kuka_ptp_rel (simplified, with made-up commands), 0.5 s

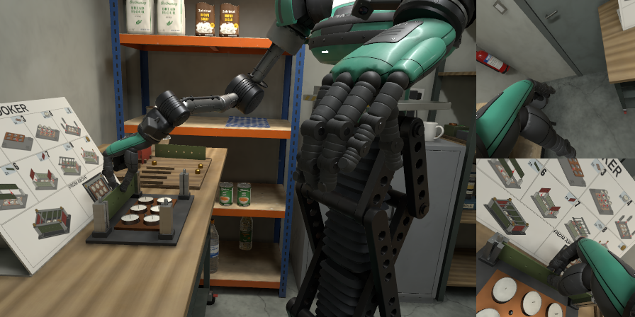R joints 22 26 -39 89 -7 -74 70, 525 -214 937, 8 -7 -99, 85 -51 10, 0, tips 15 39 124, 24 52 126, 7 53 125, -10 43 56, -22 42 51. L joints -13 48 15 130 42 -79 20, 393 337 1113, 0 1 -100, -100 1 0, 96, tips 15 12 123, 21 -106 124, 4 -106 125, -13 -107 122, -28 -104 102. Torso joints 461. Base. Camera 639 547 1191, -48 -85 -24, -87 48 3

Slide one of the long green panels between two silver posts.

R: GRIP(17.1)
R: SET_thumb({thumb_x -0.2, thumb_y -10.0, thumb_z 0.5})
R: SET_index({index_x 0.3, index_y 10.8, index_z -0.4})
R: SET_middle({middle_x 0.7, middle_y 8.4, middle_z 0.4})
R: SET_ring({ring_x 0.4, ring_y -2.5, ring_z 4.3})
R: SET_little({little_x -0.4, little_y -1.0, little_z 3.1})
